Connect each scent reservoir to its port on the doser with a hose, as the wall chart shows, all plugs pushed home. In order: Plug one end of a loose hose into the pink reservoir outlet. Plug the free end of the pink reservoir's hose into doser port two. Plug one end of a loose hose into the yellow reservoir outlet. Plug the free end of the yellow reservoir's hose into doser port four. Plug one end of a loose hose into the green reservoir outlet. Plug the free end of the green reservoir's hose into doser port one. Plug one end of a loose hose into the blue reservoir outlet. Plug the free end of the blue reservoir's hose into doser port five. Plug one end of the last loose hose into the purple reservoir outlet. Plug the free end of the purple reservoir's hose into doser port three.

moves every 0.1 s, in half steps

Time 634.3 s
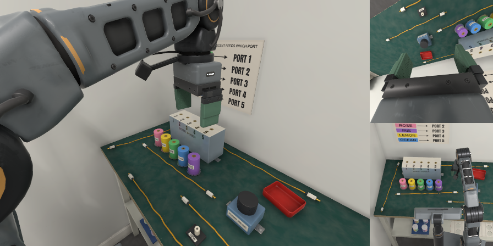C528 R505536336500600500453500588094e453516276

hold
B500500503
B500500512
B500500526
B500500540
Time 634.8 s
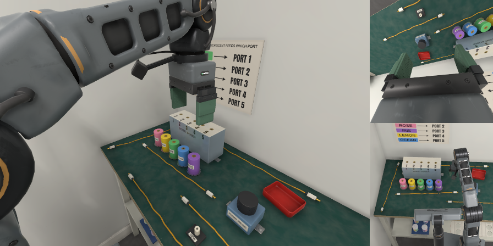C528 R501536339500600500449500586094e453516277

R499500501 B500500552
R499500501 B500500561
B500500569
B500500574
B500500578
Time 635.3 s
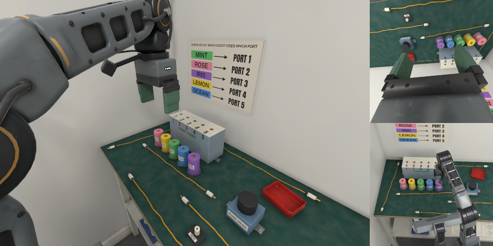C528 R483536352500600500432500574094e448516281

R498500501 B500500581
B500500581
B500500578
B500500573
B500500567
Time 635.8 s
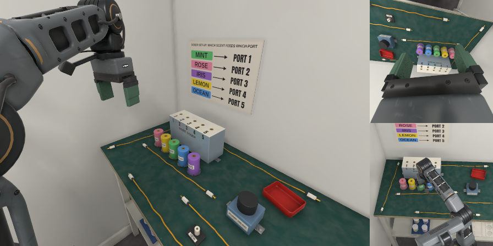C528 R454536363500600500414500552094e441516285

B500500558
R502500499 B500500546
B500500534
B500500522
R502500500
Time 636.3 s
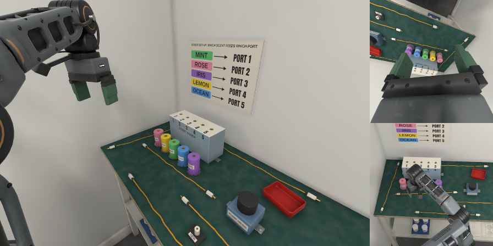C528 R438537365500600500407500537094e437516286

R504500499 B502500494
B506500478
B511500462
R502500502 B515499449
B518499437
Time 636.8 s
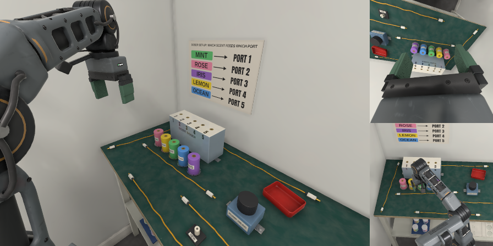C528 R449536368500600500411500546094e441516289

B521499429
R502500499 B522498425
B523498423
B522498425
B521499431
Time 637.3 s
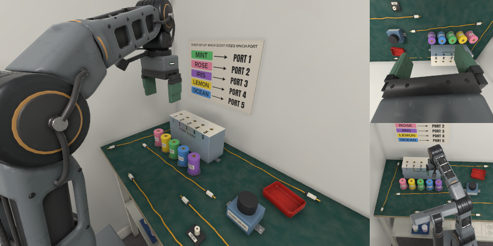C528 R487536368500600500428500570094e454516295

B518499439
B515499449
B512499462
B507500477
R498500501 B504500492
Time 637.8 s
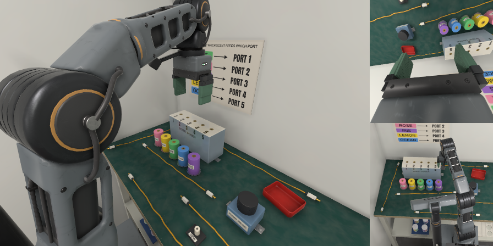C528 R505537365500600500439500579094e463516297

B508500499
R498500501 B515500501
B515500501
hold
hold
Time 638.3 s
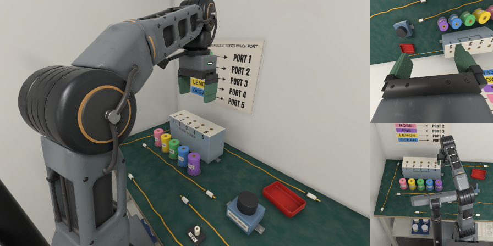C528 R508537368500600500439500579094e467516301

hold
hold
hold
hold
R487514503500490500460
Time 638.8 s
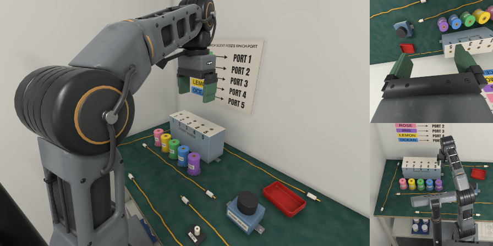C528 R508537368500600500438500579094e467516300

R474530506500480500460
R455546508501470502460
R444560510500460503460
R429578511500450503460
R420590513503444503460
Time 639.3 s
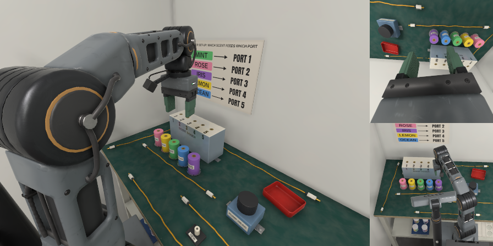C528 R494553371499600500415499553058e463515295

R416596511505440503500
R415596513505438503500
R413596514504438502500
R412596515506436501500
R410594514507434502500
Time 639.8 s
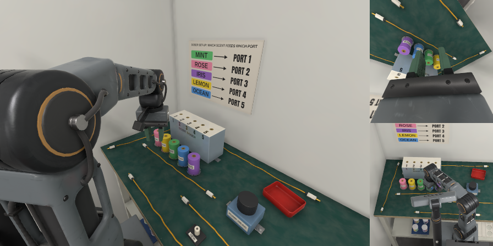C528 R471578375497600503400497499032e460515291

R410592514507434502500
R409592515508434501500
R412592512510436500500
R423584506508446501500
R440572505506456501500
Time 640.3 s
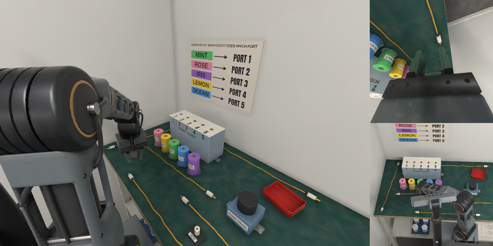C528 R450601377494600507415499447032e459516297

R460556504504472499500
R478540502503484500500
R490520500
R497508500
hold
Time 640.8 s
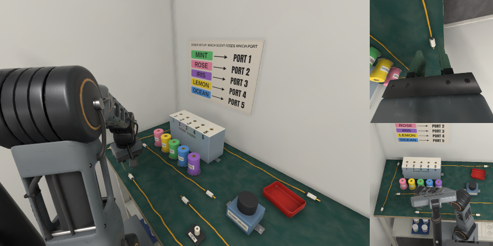C528 R445608378494599508421500438032e458516301

hold
hold
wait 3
R497518503
R494536508500498500500
R490552510
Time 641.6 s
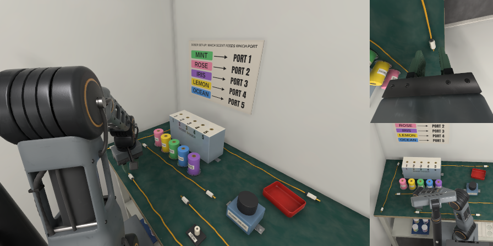C528 R444613379494599508422500438032e458517304

R491558508
R493556503
R497550503
R500540500
R500532500
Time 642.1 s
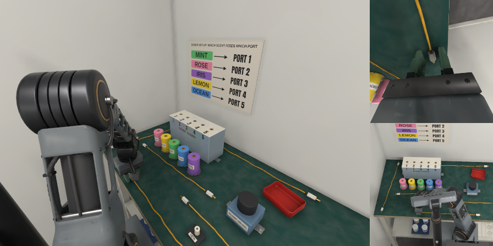C528 R443626380494599508422500438032e456519314

R500522500
R500516500
hold
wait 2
R500504500
R500506500
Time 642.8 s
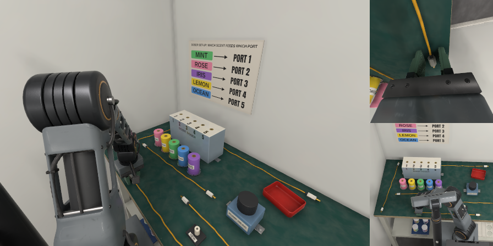C528 R443629380494599508422500438032e455520316

hold
hold
R500504500500500500468
R498500501
hold
hold
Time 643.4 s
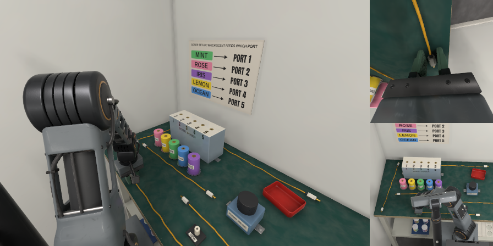C528 R443629380494600508422500438020e455520316

hold
hold
hold
hold
R500480500
R498458504500498500500
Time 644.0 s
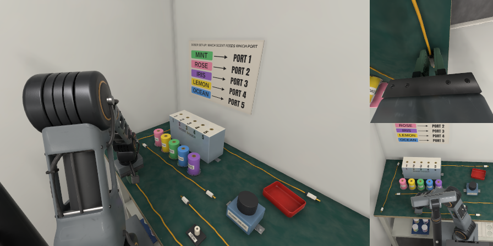C528 R443628380494599508422500438015e455520315

R494432512503494497500
R485418525505488496500
R467414545511474491500
R451420566516462485500
R439428580520458481500
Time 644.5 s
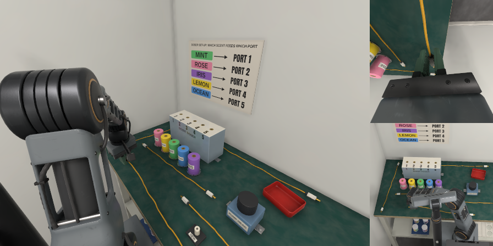C528 R437608389498599515434510425015e455518310

R436434586522458480500
R434436587525458480500
R434436587526460479500
R438430589529464476500
R444426589532468476500
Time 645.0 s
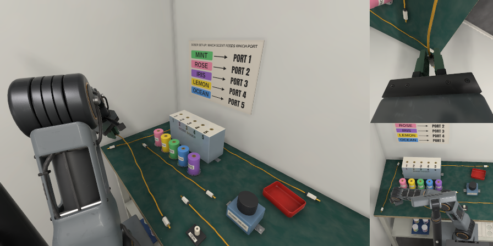C528 R420590412509593537469538413015e447522318

R450422590534470475500
R460418590535474474500
R469412592534478469500
R484408591536482465500
R502410588536486455500
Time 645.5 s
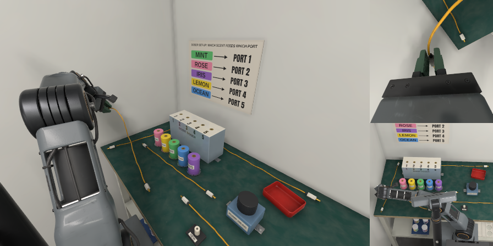C528 R411568435520574564501566425015e439529328

R524420584534490444500
R547452567525498436500
R566486549513504430500
R578520529502508429500
R584546511490510431500
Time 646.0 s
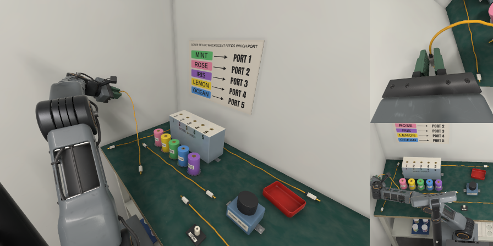C528 R423558450551542575541564435015e435538337

R587568496482510430500
R587578486477510431500
R586584482475510435500
R580586478473508442500
R571580483478504454500
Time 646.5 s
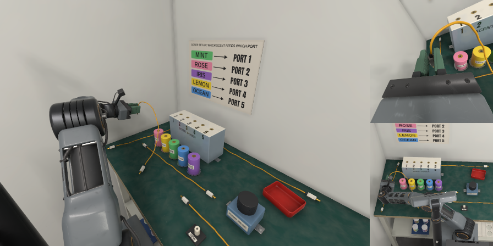C528 R443576448574519565561523424015e437541342

R558568489483502467500
R543550496489502480500
R528534503492502491500
R514516504
R504506502500500500500
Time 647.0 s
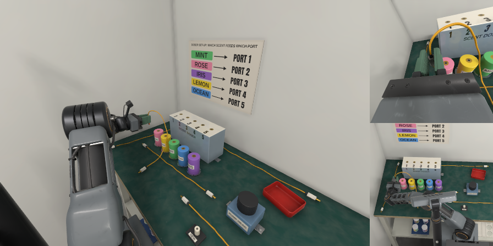C528 R455590447578510561562500421015e440544346

hold
R500500500
hold
hold
R516504497
R532508495
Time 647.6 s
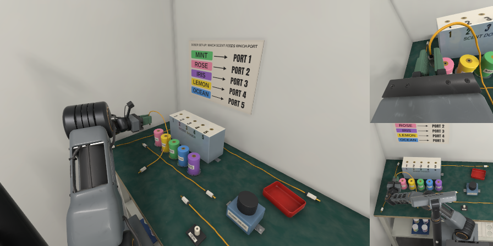C528 R457591446578510561562500421015e440544346

R542512492
R545518489
R538522493
R529524494
R513522497
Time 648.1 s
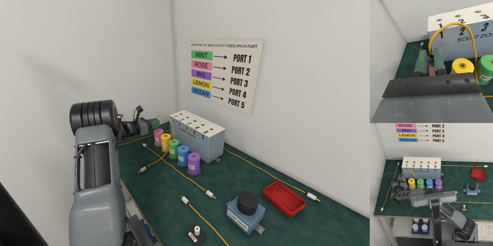C528 R465595445578510561562500421015e444543346

R505516496
R502508499
hold
hold
hold
R500504500
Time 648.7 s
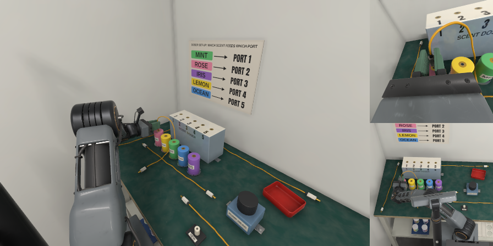C528 R466598444578510561562500421015e444544347

R500508500
R500510500
R500508500
R500508500
R499512498
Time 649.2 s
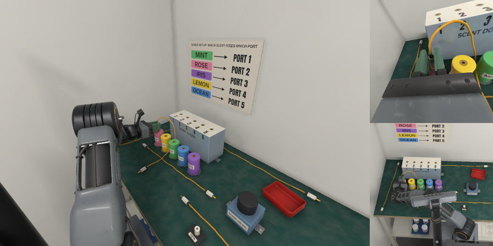C528 R466600444578509561562500421015e444545348

hold
hold
hold
R499510498
R499516498
R500520500
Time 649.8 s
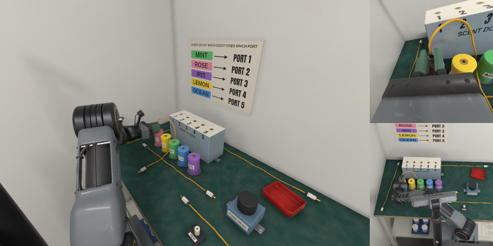C528 R466601444578509562562501421015e444546349

R500522500
R500522500
R500518500
R500520500
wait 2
R500512500
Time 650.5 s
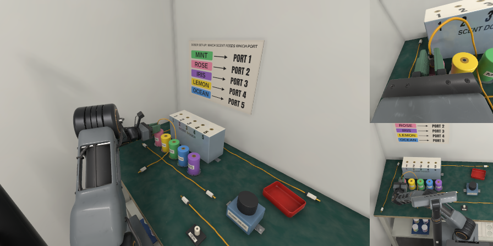C528 R466602444578508562562501421015e444547349

R500506500
R500502500
R500498500
hold
hold
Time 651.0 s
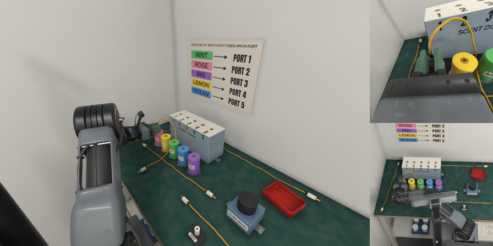C528 R466602445578510561562500421015e444546349

hold
R499498498500500500515
R499498498500500500514
hold
hold
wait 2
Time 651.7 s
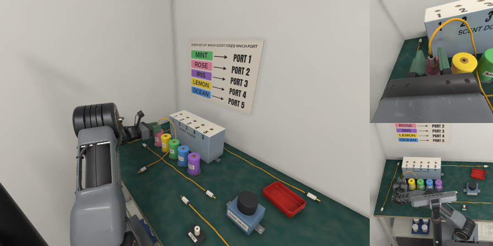C528 R466602444578510561562500421029e444546348

hold
hold
R486496489500500500503
R470492476
R453482458494502502500
R449478446484502505500
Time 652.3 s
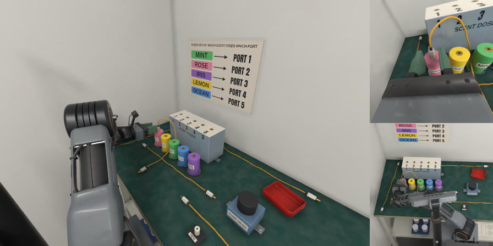C528 R459599438579513561561499421032e441543345

R464488437459500516500
R487506433433498529500
R499518439419490540500
R496524447421480546500
R488522448430474550500
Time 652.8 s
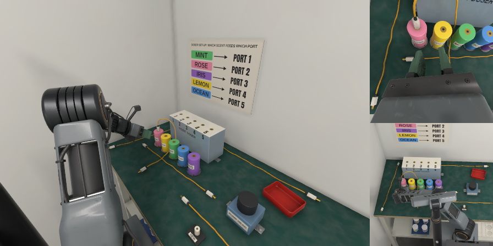C528 R455602424565560546570476433032e446530331

R486518442434474549500
R489512426430476547500
R494508417427478547500
R492502421436476545500
R489502436447476543500
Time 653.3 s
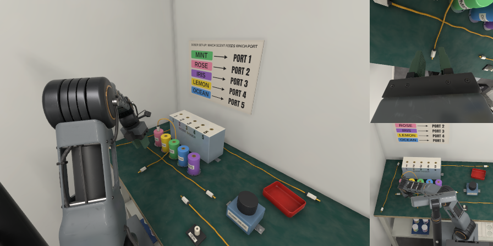C528 R452605404522598504593481469032e453524325

R492512458467482532500
R495522478481490521500
R498518488
R499508496
R500502500498500501500
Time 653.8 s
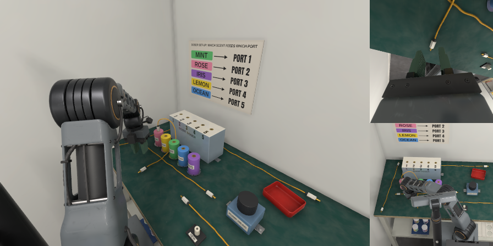C528 R451608399509599493597489477032e455525326

hold
hold
hold
R503506497503508500500
R505512496504516502500
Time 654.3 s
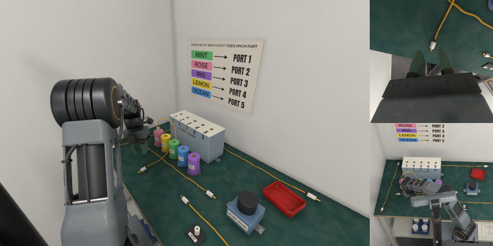C528 R452609399508599493596490473032e455525326

R506520492505526503500
R506526492507532505500
R508530491507534505500
R508530491507534505500
R508534491507534505500
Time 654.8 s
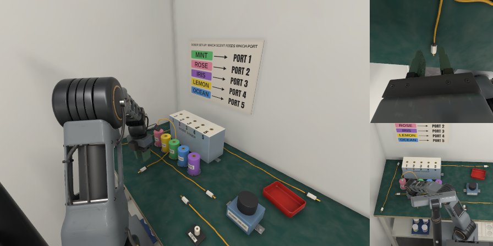C528 R453615398503600496586495450032e457525326

R508538491505532503500
R508542494505526503500
R506542495504518502500
R503538495501510502500
R500534497500506500500
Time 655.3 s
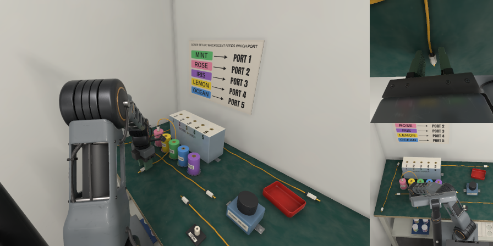C528 R455627396500600500574500433032e458526328

R500526500
R500518500
R502508499
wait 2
R500502500500500500468
hold
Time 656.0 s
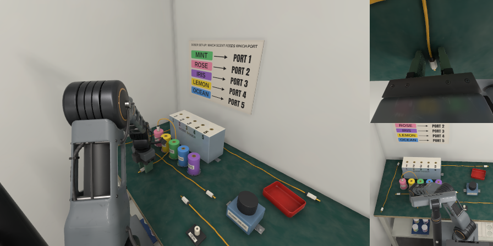C528 R455629396500600500573500432032e458527330

R502500499
hold
hold
hold
hold
